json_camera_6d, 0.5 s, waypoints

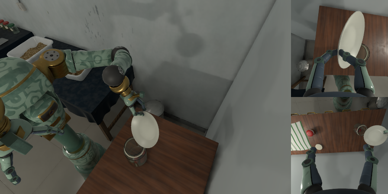R -192 103 290, 7 61 79, 49 -71 51, 83, tips 0 -50 96, 0 49 97. L -9 60 573, 54 74 42, -47 67 -57, 0, tips 0 3 94, 0 -4 94. Camera 699, -7 -61 -79
{"right": {"position": [-0.192, 0.103, 0.290], "rotation": [-0.869, -0.352, 0.348, 0.491, -0.708, 0.508], "gripper": 0.083, "thumb": [0.000, -0.050, 0.096], "index": [0.000, 0.049, 0.097]}, "left": {"position": [-0.009, 0.060, 0.573], "rotation": [0.699, -0.109, -0.707, -0.475, 0.669, -0.572], "gripper": 0.000, "thumb": [0.000, 0.003, 0.094], "index": [0.000, -0.004, 0.094]}}

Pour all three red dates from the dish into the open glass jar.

{"right": {"position": [-0.192, 0.103, 0.291], "rotation": [-0.869, -0.351, 0.349, 0.490, -0.708, 0.508], "gripper": 0.083, "thumb": [0.000, -0.049, 0.096], "index": [0.000, 0.049, 0.097]}, "left": {"position": [-0.011, 0.060, 0.571], "rotation": [0.686, -0.108, -0.720, -0.475, 0.683, -0.555], "gripper": 0.000, "thumb": [0.000, -0.025, 0.066], "index": [0.000, 0.031, 0.041]}}
